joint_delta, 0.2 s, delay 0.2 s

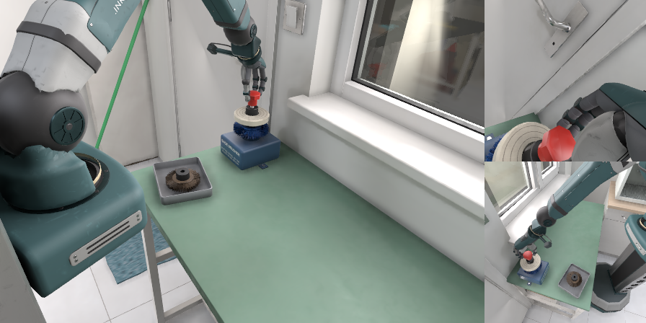R joints -8 42 92 9 0, 700 110 215, 0 0 -100, 99 15 0, 42, tips 14 18 124, 22 75 126, 4 75 126. Torso joints 711. Camera -122 -455 625, 68 49 -55, 60 -80 3

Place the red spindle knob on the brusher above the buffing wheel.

R498501498504468522t501490500i500511499m500512499
